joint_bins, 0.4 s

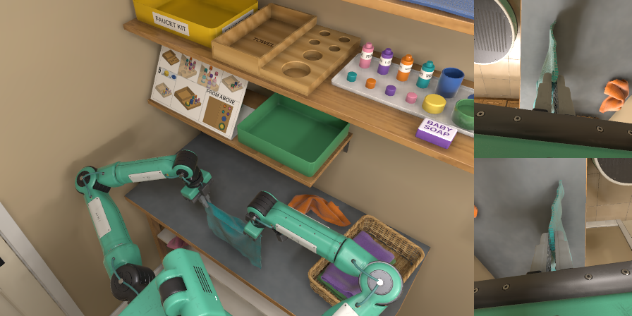R joints 123 19 -92 109 -66 77 -1, 445 51 234, 13 19 -97, -99 -1 -14, 7. L joints 118 67 -86 124 -66 94 -29, 440 272 235, 15 -19 -97, 99 1 15, 5. Torso joints 492. Base. Camera -167 -389 1362, 54 45 -71, 61 -79 -4

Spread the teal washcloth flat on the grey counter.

133 128 137 127 142 136 131 10 136 127 136 127 144 140 135 1 128 128 128 128
